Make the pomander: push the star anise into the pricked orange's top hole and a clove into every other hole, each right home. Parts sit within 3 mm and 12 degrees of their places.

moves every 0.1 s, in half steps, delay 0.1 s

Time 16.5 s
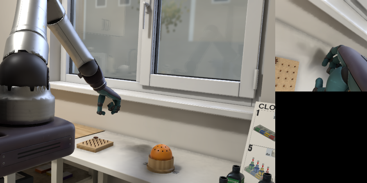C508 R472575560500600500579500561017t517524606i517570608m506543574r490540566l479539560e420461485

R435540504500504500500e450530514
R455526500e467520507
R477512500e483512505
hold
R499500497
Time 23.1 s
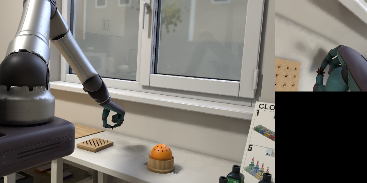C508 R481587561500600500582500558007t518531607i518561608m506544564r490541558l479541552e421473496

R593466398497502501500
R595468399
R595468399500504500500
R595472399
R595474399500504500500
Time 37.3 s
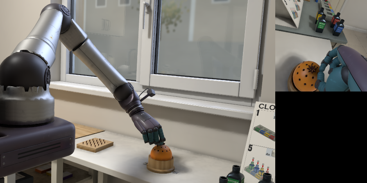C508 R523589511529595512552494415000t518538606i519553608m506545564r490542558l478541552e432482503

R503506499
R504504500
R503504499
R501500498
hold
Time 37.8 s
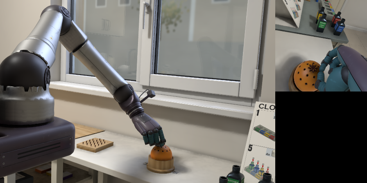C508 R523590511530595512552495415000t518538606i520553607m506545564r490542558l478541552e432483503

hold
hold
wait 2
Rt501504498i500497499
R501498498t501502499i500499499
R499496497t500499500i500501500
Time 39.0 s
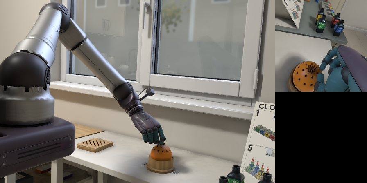C508 R522587511529595512555494416002t518535606i519559607m506544567r490542559l478541554e430480502

R465468515490470503500m500500506l500499503
R455472530490464503500m500500502r500500502l500500503
R448480543488460504500m500500502r500500502l500500503
R446490553486458503500m500500502
R447498557485456505500r500500502
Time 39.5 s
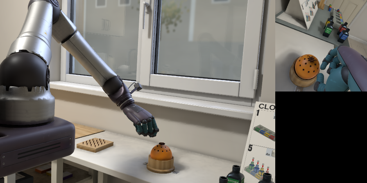C508 R513583517524596511572490431002t518534606i518559607m507543572r490541563l478540558e424475498

R448502560485456505500r500500502l500500501
R450504560485456505500
R450506560486456503500r500500502l501500501
R450506560486456503500r500499501
R450508560486456503500r500499501
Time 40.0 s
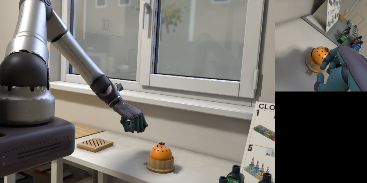C508 R502583530518598507590486460002t518534606i518559607m507543574r490541565l479539559e417475496

R450510560485456505500e494498498
R452512561487456506500
R451512563487456506500
R452512561488456504500
R451514563486456503500
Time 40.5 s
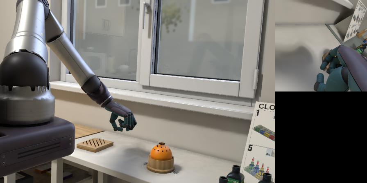C508 R491586543513599501599487492002t518534606i518559607m507543574r490540566l479539559e415475496

R452514561486456503500
R454516562485456505500
R453520559485458505500
R454522560487458506500
R454528560487456506500
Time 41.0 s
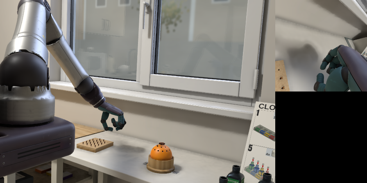C508 R481590556511599494596491525002t518534606i518559607m507543574r490540566l479539559e416477497

R458532557487456506500
R463538548488460504500
R472542535489464502500
R482538521492472504500
R490532509495478502500
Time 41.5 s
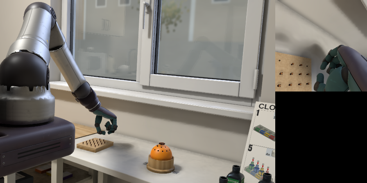C508 R472599567511599487583499555002t518534606i518559607m507543574r490540566l479539559e420482502

R497518501
hold
hold
hold
R501508498
R501516498
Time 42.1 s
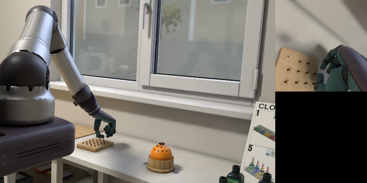C508 R472601568511598486581500559002t518534606i518559607m507543574r490540566l479539559e420484503

R501522498
R501518498
R501514498
hold
R501502498
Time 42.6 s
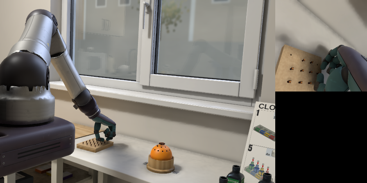C508 R472605568511598486581500559002t518534606i518559607m507543574r490540566l479539559e420487504

hold
hold
Rt499504501i500496501
hold
Rt500504500i501495500
Ri501494500
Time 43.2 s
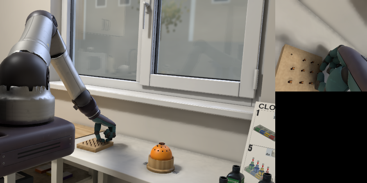C508 R472606568511598486581500559000t517537607i518556609m507543574r490540566l479539559e420487504

hold
Rt500497500i500500499
Rt500500499i500499498m500500499r500500499l500500499
Rt500502498i500498498m500500497r500500497l500500497
Rt501504498i501495498
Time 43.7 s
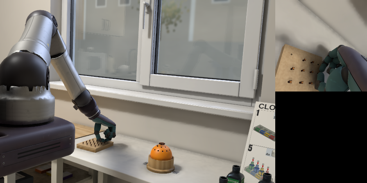C508 R472606568511598486581500559000t518537606i519553607m507544573r490540565l479539558e420487504

Ri501496499m500500497r500500497
Rm500500497r500500497l500500498
Rt500504498m500500497l500500498
R499496497m500500497r500500497l500501498
R499492497m500500497l500501498
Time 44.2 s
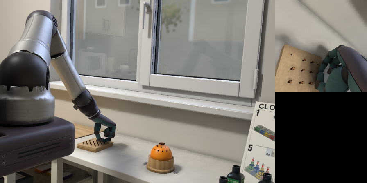C508 R472606568511598486581500559000t518537606i520552608m507544568r491540561l479539555e420487504

R501482496
R501470496502502501500m500501498r499501498l500501498
R509458486506508502500e511466483
R521446472510512502500
R540440449514518503500m500500499r500502499
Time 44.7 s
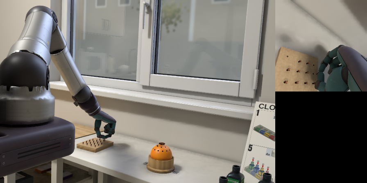C508 R473599566510599488583499556000t518537606i520552608m507545565r490541558l478541552e421482501

R557440425516524502500
R571446407520528503500
R580454398522530504500
R582460394522530504500
R585466391522530504500
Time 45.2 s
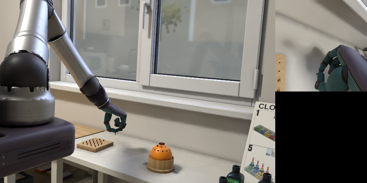C508 R486589551506600500591494541000t517537606i520552608m507544564r490542557l478541552e418473495

R585470391521530501500
R585472391521530501500
R587474391521530501500
R587476391522530504500
R589478392522532504500
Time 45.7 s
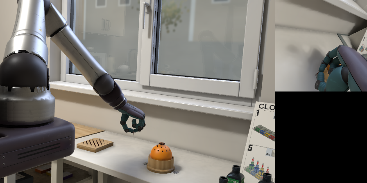C508 R504583529506599514598491519000t517537606i520552608m507544564r490542557l478541552e417470493

R588482394522530504500e546504513
R586492400521530501500t501504499i500496497e553514519
R582504411518526502500e559524526
R566518437516522502500e555532529
R545530465512516502500i501496498
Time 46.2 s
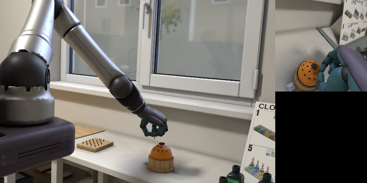C508 R522581509508596528600493496000t518537607i519552608m507544564r490542557l478541552e427471496

R523530489508512501500t501503499i501497499m500500501r500500501l500500501
R509520499504506500500m500500502r500499502l501499502
Rm500500503
Rr500499502
hold
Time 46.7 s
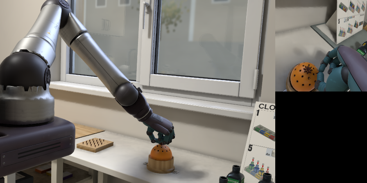C508 R527586507510594532599493490000t518537607i520552608m507544567r490541559l479540554e433478500

hold
R501502498
R502506501
R501510503
R501510503
R501510503
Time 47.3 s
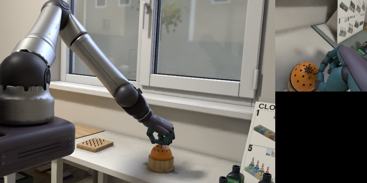C508 R527587507510594532599493489000t518537607i520552608m507544567r490541560l479540554e433479501

R501508503502498505500
R504508501504496508500
R504508501503496510500
R504508500503496510500
R501506503
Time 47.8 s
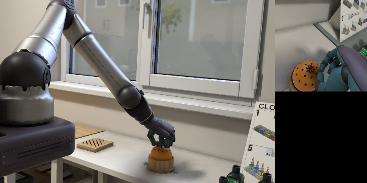C508 R527589508505594533600497491000t518537607i520552608m507544567r490541560l479540554e437478500

R502506501
R501506503
R501508503
hold
R501500498t501503498i500497498
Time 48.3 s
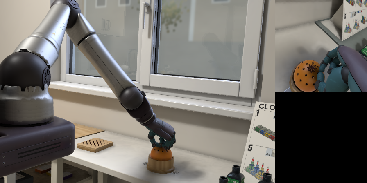C508 R527590509503594534600500492000t518537607i520551608m507544567r490541560l479540554e440477500

hold
hold
Rr500501499
hold
hold
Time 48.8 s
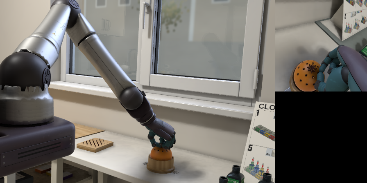C508 R527590509503594534600500492000t518537607i519551608m507544567r490542559l479540554e440477499

Ri500498499
R499498497t500502499i500499499
Rt500499500i500501500
R499496497t500497500i500503500
Rt500495501i500505500
Rt500496500i499507500m500500501r500499501l500500501
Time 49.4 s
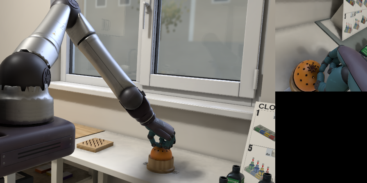C508 R527590509503594534600500492000t518535607i519553608m507544567r490542559l479540554e440477499

Rt500499500m500499504r500498503l500500502
Rt500501499m500499505r500498503
Rm500500502r500498503
R501496496m500500502r500500502l500500502
R500492494m499500502r500500502
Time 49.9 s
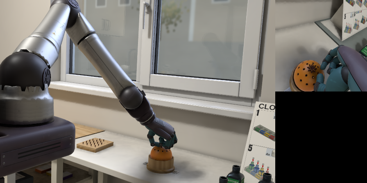C508 R527590509503594534600500492003t518534606i518559608m507543571r490540562l479540556e440477499

R497480490498498499500r500500502
R492470488496494499500m500500502r500500502l500500501
R473462505492488497500
R450464526486482497500l500499501
R427474554482478496500
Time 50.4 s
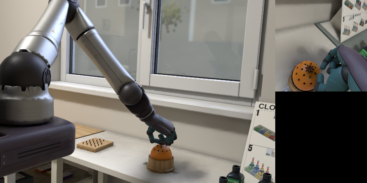C508 R526586508503595532600499495003t518534606i518560608m506543574r490540565l478540558e439472496

R416488571481474495500
R411500585481472495500l501500501
R409506590481472495500
R411510591479472494500
R411512591479472494500
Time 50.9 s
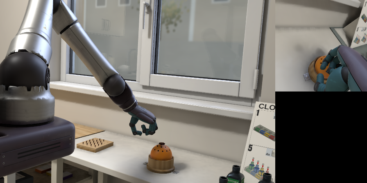C508 R507583524502598518599496516003t518534606i518560608m507543574r490540566l479539560e422468492

R411516591479472494500
R411518591481472495500e485504501
R413520592481470495500e494508504
R413522592481470495500e503512510
R416526590481472495500
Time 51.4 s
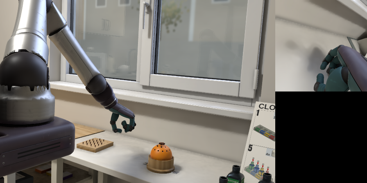C508 R488587543504600502593495537003t518534606i518560608m507543574r490540566l479539560e418469493

R414532588481472495500
R423540580481474495500
R435546568482476496500
R455548547486480497500
R473546526491484497500
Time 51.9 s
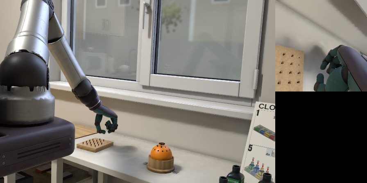C508 R472594559508599490585498553003t518534606i518560608m507543574r490540566l479539560e419475497

R488534510494490498500
hold
hold
hold
R501508498
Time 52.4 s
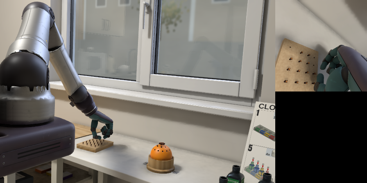C508 R469601563511598486580500559003t518534606i518560608m507543574r490540566l479539560e418481501

R501518498
R501522498
R501518498
R501512498
R501508498
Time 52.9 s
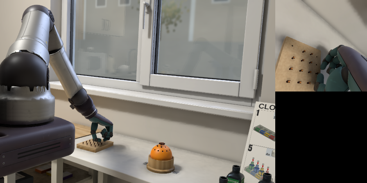C508 R469604563511598486581500559003t518534606i518560608m507543574r490540566l479539560e418484502

hold
hold
hold
Rt500505500i501495500
hold
hold
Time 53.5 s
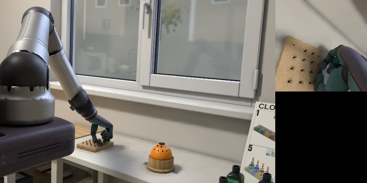C508 R469606563511598486581500559002t518535606i518559608m507543574r490540566l479539560e417485503

Ri500495500
hold
Rt500498500i500499500
Rt500500499i500499499m500500499l500500499
Rt500502498i500498498m500500497r500500497l500500497
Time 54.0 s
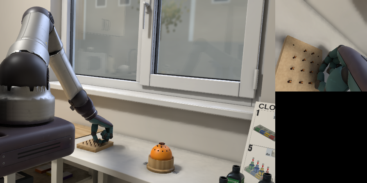C508 R469606563511598486581500559000t518538606i519553608m507543574r490540566l479539560e417485503

Rt500504498i501496498
Rm500500497r500500497
Rm500500497r500500497l500500498
Rm500500497l500500498
Rm500500497r500500497l500501498
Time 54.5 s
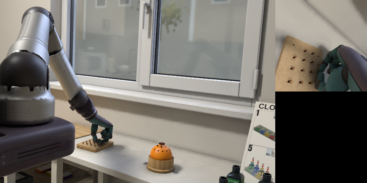C508 R469606563511598486581500559000t518537606i519553608m507543570r491540562l479539556e417485503

Rm500500497l500501498
hold
R501494498m500501498r499501498l500501498
R501486498
R501474496502500501500
R505464493503498503500m500500499r500502499
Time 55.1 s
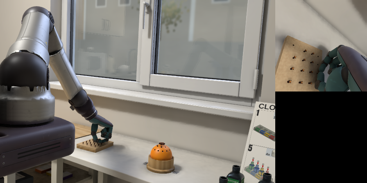C508 R469605563511598486581500559000t518537606i519553608m507544566r490540558l478541553e417484502

R518452481507498505500
R536444466511496506500
R561442444514494509500
R581444425517492513500
R596452412519492513500
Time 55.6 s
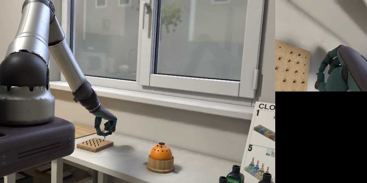C508 R474595559507599491579499561000t518538606i519553608m507544565r490542557l478541552e420475497

R602458408519492513500
R603464406519492511500e549472484
R605468407519494513500e562478487
R606472405519492513500e577482488
R605474407519492513500
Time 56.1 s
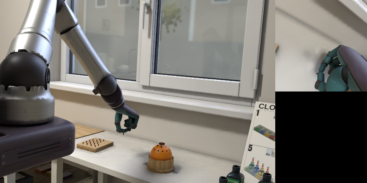C508 R495587541498600505576498565000t518538606i519553608m507544565r490542557l478541552e429466492

R606474405519492511500
R606478405521492512500e613494476
R606480405520492514500e618504475
R605486407519492513500e618516475
R598496413517494513500e615526478
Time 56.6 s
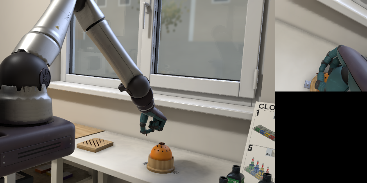C508 R517582522488598519572495569000t518538606i519553608m507544565r490542557l478541552e451464488

R585510425516494510500e605536481
R557524451514496509500e584542493
R528532476511496506500
R508526495
R500514500
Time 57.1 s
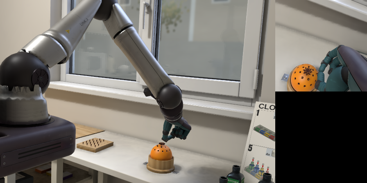C508 R533584509480594528569493572000t518538606i519553608m507544565r490542557l478541552e472471485

hold
hold
hold
R499502502
R499506504
R496510505
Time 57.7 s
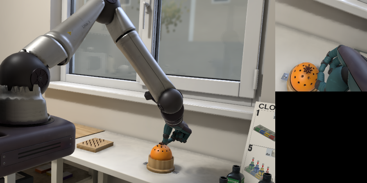C508 R533586509480593529569493572000t518538606i519553608m507544565r490542557l478541552e473473485

R497510503
R495510502
R495510502499500497500
R495508502498500495500
R495506502498502495500
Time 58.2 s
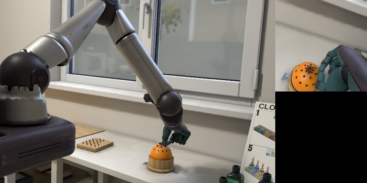C508 R532589510480594529569492572000t518538606i519553608m507544565r490542557l478541552e473475486

R496506500
R496506500
R497506501t501504499
R497506501
R497506501
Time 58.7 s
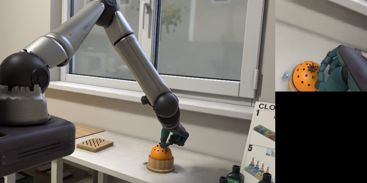C508 R532590511482594528569492571000t518538606i519552608m507544565r490542557l478541552e472475487

hold
R501498498
hold
hold
hold
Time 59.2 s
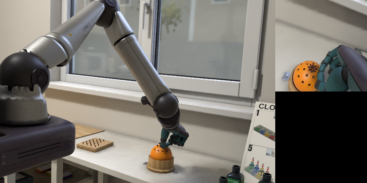C508 R532590511482594528569492572000t518538606i520552608m507544565r490542557l478541552e473475487

R498500499
hold
Rt501502499i500498499
R499498497t500501500i500499500
R501496498t500498500i500502500
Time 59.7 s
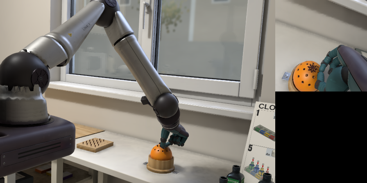C508 R532590511482594528569492571000t518538606i519552608m507544565r490542557l478541552e473475487

R501492496t500496500i500504500
R504484495498500499500t500495501i500505500
R503472492497500497500t500498500i499506500m500499503r500500502l500500502
R492462499495502496500i499504500m500500506
R466462517491504495500r500498506l501497503
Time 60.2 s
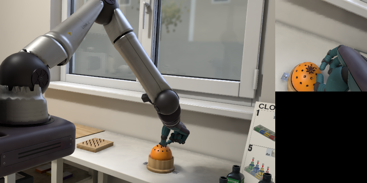C508 R532587510483595527569492572002t518534607i519558608m507544566r490542558l478541553e472473486

R436470540488506493500m499500506r500499505l500499503
R413484562484506490500r500500504l500500503e395464514
R398496573483506489500m500500503r500500502l500500503e384474519
R393504576483506489500r500500502e381484522
R392508578483508489500m500500501e382492518
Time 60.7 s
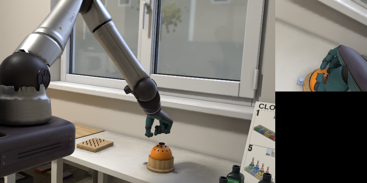C508 R518583521490598518572494569003t518534607i518560608m506544573r490541564l478540558e455465487

R395512576483508489500r500500502l501500501e385500517
R394514578483508489500
R394518578483508489500
R394518578483508489500
R395522576483508489500
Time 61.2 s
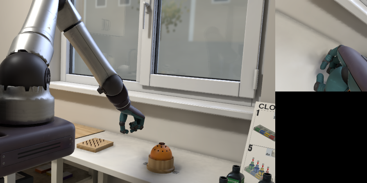C508 R495586537498600506576497565003t518534607i518560608m506543574r490541566l479539559e431465491

R397524577483506489500
R398530575483506487500
R403536573483506489500
R413544562484506490500e464550529
R430548551486506491500
